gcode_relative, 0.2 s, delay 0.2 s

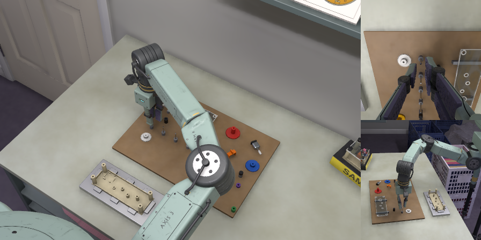R 720 329 70, 0 0 -100, 99 14 0, 16. Base. Camera 148 -277 1148, 46 40 -80, 66 -75 1

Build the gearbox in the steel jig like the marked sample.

G91 G1 X-0.1 Y-0.3 Z-4.5
